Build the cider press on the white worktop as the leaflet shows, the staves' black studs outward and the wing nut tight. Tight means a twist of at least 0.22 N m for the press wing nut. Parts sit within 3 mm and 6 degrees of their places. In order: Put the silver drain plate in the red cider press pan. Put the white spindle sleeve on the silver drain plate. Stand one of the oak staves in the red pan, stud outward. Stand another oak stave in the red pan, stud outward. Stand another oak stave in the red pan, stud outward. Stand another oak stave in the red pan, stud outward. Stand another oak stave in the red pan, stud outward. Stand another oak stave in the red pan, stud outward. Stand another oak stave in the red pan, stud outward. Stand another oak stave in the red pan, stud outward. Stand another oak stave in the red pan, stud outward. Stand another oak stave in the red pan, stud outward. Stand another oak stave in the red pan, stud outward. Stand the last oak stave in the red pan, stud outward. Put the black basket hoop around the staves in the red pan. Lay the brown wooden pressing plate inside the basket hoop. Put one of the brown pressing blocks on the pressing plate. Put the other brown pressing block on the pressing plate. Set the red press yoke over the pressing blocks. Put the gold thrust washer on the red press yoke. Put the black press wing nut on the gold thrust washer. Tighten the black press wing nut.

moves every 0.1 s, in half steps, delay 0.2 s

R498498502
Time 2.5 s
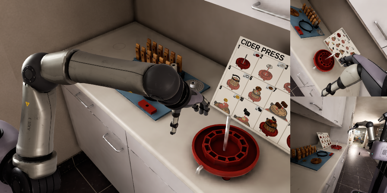C539 R518635388500600500569500573081t513490603i518589604m503590605r489590602e436600396

hold
Ri501500500r500491501
Rm501500500r500464495
Ri502500500m502500500r502446473
Rr502455456
Rr502478459
Rr501496477
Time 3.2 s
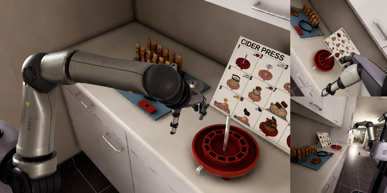C539 R518635388500600500569500573081t513490603i519589604m505590605r491538580e436600396

hold
Rr500500497
R496494502
R496480502e500482500
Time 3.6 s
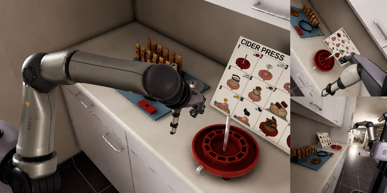C539 R518635388500600500569500573081t513489603i520589604m505590605r492534557e436600396

R498462500e500464500
R498446500e500450498
R498438500e500448498
R498440502e500448498
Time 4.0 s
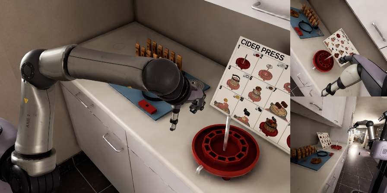C539 R518630388500600500569500573081t513489603i520589604m505590605r491534555e436595396

R498444502e500448500
R498448502e500448500
R496450502e498448500
R496458502e498450504
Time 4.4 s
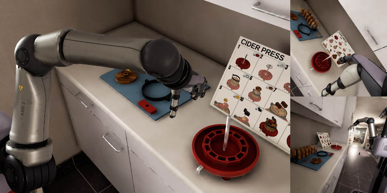C539 R518620388500600500569500573081t513489603i520589604m505590605r491534555e436586396

Re500466504
R498490502
hold
hold
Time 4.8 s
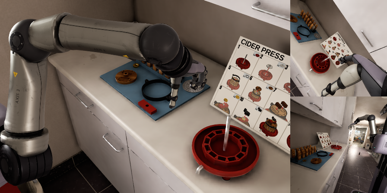C539 R518615388500600500569500573081t513489603i520589604m505590605r491534555e436579396

hold
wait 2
R496504504498502504500
R496518508496502510500e504500500
R494536514494504520500e510502500
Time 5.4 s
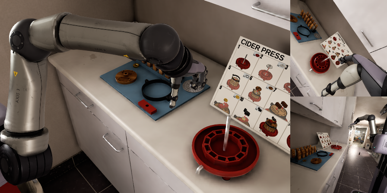C539 R518615388499600500569501572081t513489603i520589604m505590605r491534555e436580396

R490554518490508528500e514504500
R486570522486512536500e520508504
R480584526480514544500e524510506
R474596528474516548500e528510506
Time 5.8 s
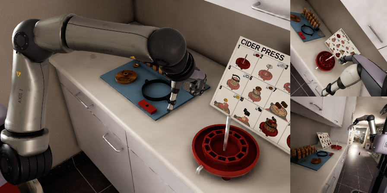C539 R516623390484599495571515569081t513489603i520589604m505590605r491534555e439580397

R468602528466518550500e532512506
R464608528458518550500e534516506
R458610530450518548500e538518506
R456608530444516542500e540522508
